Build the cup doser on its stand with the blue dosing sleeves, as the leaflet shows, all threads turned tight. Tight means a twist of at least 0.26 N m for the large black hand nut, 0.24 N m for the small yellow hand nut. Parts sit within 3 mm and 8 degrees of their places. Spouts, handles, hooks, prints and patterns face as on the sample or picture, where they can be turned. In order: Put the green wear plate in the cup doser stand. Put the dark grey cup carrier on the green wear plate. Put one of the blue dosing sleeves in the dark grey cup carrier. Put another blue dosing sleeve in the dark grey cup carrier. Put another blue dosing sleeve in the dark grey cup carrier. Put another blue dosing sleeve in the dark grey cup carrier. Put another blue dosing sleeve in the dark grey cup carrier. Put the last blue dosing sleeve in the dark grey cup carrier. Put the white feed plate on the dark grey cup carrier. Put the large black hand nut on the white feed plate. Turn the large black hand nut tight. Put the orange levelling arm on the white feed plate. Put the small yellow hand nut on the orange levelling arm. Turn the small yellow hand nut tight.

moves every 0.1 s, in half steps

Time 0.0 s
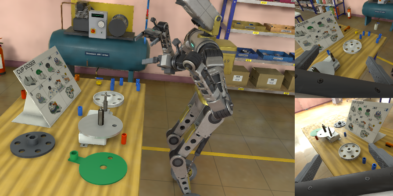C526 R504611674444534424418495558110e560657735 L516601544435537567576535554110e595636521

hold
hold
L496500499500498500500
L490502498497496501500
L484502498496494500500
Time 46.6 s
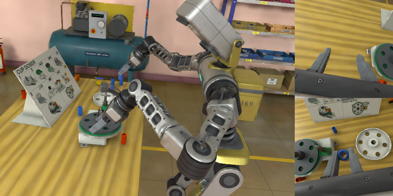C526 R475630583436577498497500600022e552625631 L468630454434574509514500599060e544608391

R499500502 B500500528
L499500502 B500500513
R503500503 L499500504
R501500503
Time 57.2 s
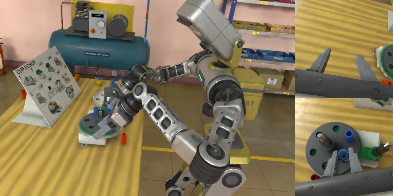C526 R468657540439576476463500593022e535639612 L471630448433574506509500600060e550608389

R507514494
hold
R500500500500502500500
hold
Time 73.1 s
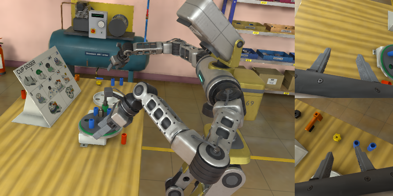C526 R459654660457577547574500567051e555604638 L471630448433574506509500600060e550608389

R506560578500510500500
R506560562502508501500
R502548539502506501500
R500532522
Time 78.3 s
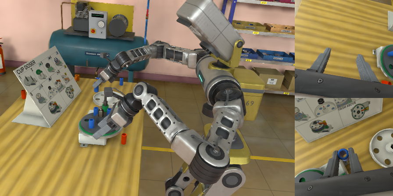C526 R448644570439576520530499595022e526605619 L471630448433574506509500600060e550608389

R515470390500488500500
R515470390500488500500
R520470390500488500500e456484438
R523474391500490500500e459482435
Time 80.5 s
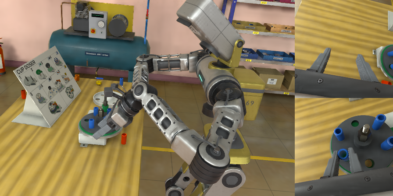C526 R469659513435576506510500600022e508614581 L471630448433574506509500600060e550608389

R500520500
R500520500
R500516500
hold
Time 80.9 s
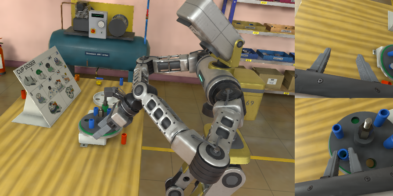C526 R469663513435576506509500600022e509616581 L471630448433574506509500600060e550608389

R500502500
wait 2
R500502500498498499512
hold
R500502500500500500500
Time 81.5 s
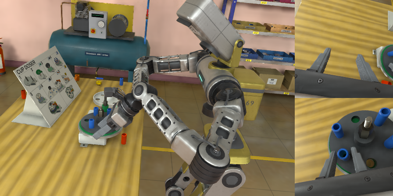C526 R469664513436576505509500600034e509616582 L471630448433574506509500600060e550608389

hold
hold
hold
R499486502e497488501
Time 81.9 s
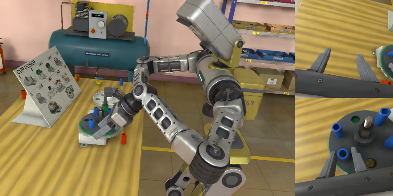C526 R469664513435576506509500600034e509616581 L471630448433574506509500600060e550608389

R499470502e496480500
R500448504500504500500e494468504
R501430513500508500500
R500420534500512500500
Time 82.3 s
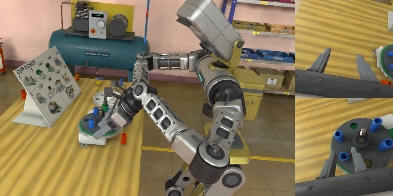C526 R469654514436576507512500599034e508610582 L470630448433574506509500600060e550608389

R501424558501516498500
R502436582500520500500
R503450598500520500500
R503464607500520500500e529468580
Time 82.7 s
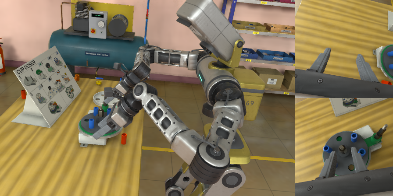C526 R469640530437576516524500597034e510604593 L471630448433574506509500600060e550608389

R502474610500520500517e535462580
R504482611501520498500e543472577
R504486611501520498500
R503492613500520500500
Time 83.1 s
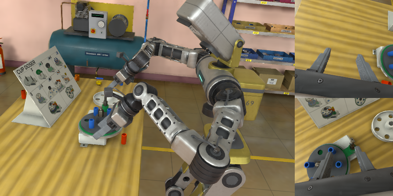C526 R469635554441577524538500592051e519598610 L471631448433574506509500600060e550608389

R503494613502520501500
R503498613502520501500
R504502611500520500500
R506506612500520500500
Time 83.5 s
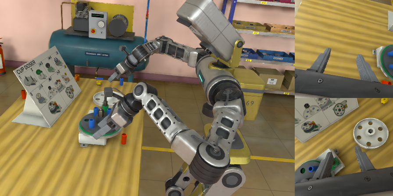C526 R470635578444576533551500586051e531599625 L471630448433574506509500600060e550608389

R506506612500520500500e562500546
R503508613500522500500e561498541
R504510611500520500500e560500534
R504514611501520498500e557502531
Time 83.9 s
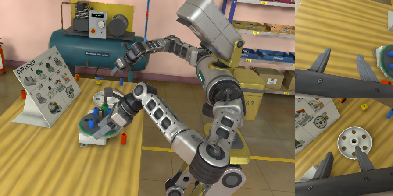C526 R471636602450577541564501577051e545599634 L471630448433574506509500600060e550608389

R506516612501520498500
R506518612502520501500
R505520609502520501500
R505524607500520500500
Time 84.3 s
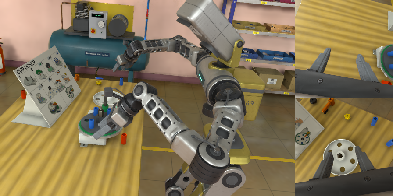C526 R471640625457577548574500567051e555600638 L471630448433574506509500600060e550608389

R505526607500520500500
R505530607500520500500
R506532605500520500500
R505538603500520500500
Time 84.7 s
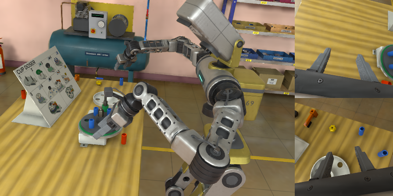C526 R472647648465577553583500555051e560601640 L471630448433574506509500600060e550608389

R505542603500520500500
R504548598502520501500
R505554592502518501500
R505560579500518500500e479506494
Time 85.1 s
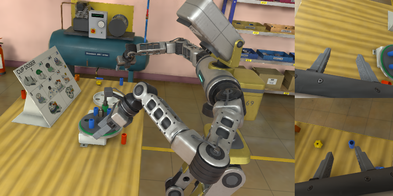C526 R473657670473577558591500542051e559603639 L471630448433574506509500600060e550608389

R503562563499516502500
R501546541501512503500
R502534522500508500500
R501516509
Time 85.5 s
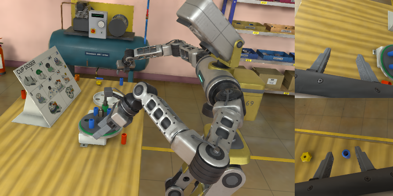C526 R474667680478577560594500534051e555605638 L471630448433574506509500600060e550608389

hold
hold
hold
R499510504500500500495
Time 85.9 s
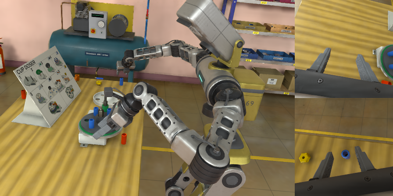C526 R474668680478577560594500533047e554606638 L471630448433574506509500600060e550608389

R497524507
R496544509500500500496
R494556509
R497550507500500500496
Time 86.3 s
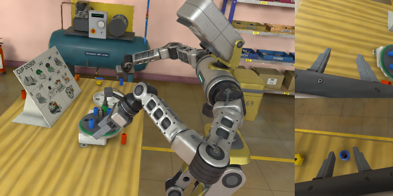C526 R473678682479577560594500533038e551609636 L471630448433574506509500600060e550608389

R499534502
R500516500
hold
hold
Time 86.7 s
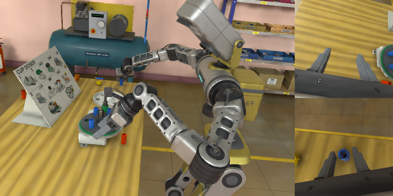C526 R473681682479577560594500533038e550610635 L471630448433574506509500600060e550608389

R500500500500500500496
hold
R500500500500500500496
hold
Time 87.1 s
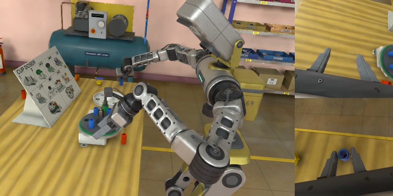C526 R473681682479577560594500533030e550611635 L471630448433574506509500600060e550608389

R500500500500500500496
hold
R500500500500500500496
hold
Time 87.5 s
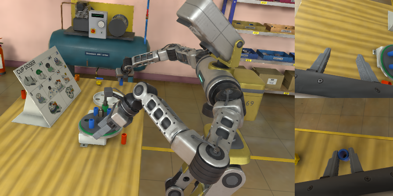C526 R473681682479577560594500533023e550611635 L471630448433574506509500600060e550608389

R500500500500500500496
hold
R502500501500500500496
hold
R500500500500500500505
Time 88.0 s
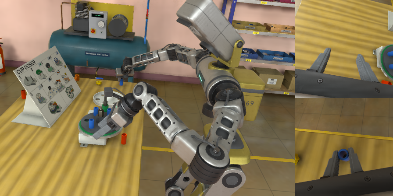C526 R473681682479577560594500533022e550610635 L471630448433574506509500600060e550608389

hold
hold
R499486497500498500500
R498472493500496500500
R493458474500488500500
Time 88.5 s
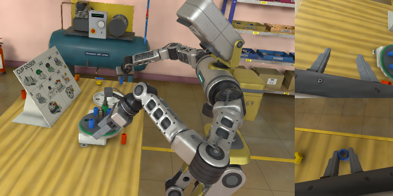C526 R473677681477577560593500536022e551609636 L471630448433574506509500600060e550608389

R487452452500476500500
R483448429500468500500
R480448415500464500500
R477450405500462500500
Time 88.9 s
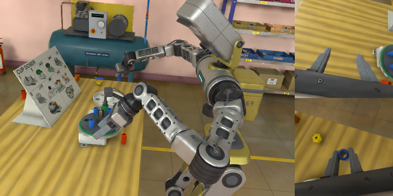C526 R469666665464577553582500557022e558605639 L471630448433574506509500600060e550608389

R476452403500462500500
R476456403500462500500
R477458401500462500500
R478460401500462500500
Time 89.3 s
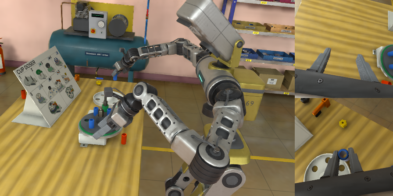C526 R464656644450576541563500577022e561603640 L471630448433574506509500600060e550608389

R479462400498462499500e494488500
R478462397498462499500
R476464396500462500500
R477466394500460500500
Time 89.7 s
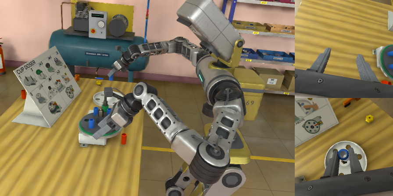C526 R460648622441577525539500592022e558602639 L471630448433574506509500600060e550608389

R479468395500460500500
R479470395500462500500
R479472395498462499500e464492488
R479474393498462499500e459490484
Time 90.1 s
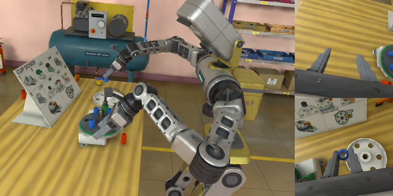C526 R456642600436577507512500599022e551601637 L471630448433574506509500600060e550608389

R482476392500462500500e456492481
R482480392500462500500
R480482391500462500500
R480488391500462500500
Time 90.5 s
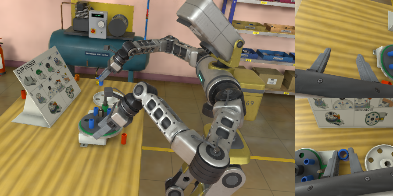C526 R452638576437577490483500599022e541600632 L471630448433574506509500600060e550608389

R481492389499462502500
R483498390497462501500e448498463
R485504391498462499500
R484512393500462500500
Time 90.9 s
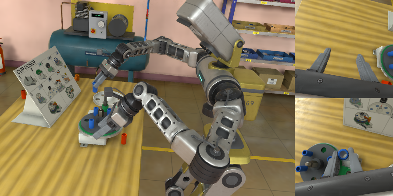C526 R449638553442577472456500590022e530600623 L471630448433574506509500600060e550608389

R483522395500462500500
R485538402500462500500
R488552409500462500500
R492566426499464502500
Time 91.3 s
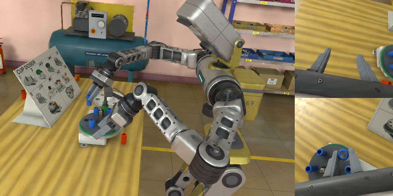C526 R446647532453577457433500574022e520604612 L471630448433574506509500600060e550608389

R494570444499466502500
R496558466500476500500
R498538482500486500500
R500518494500492500500
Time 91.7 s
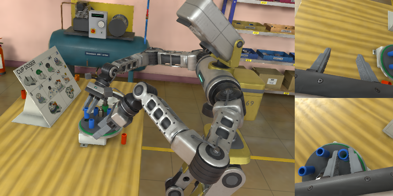C526 R445658525460577450422500563022e517611606 L471630448433574506509500600060e550608389

hold
hold
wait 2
R501504503
R501512503499502502500e501498503
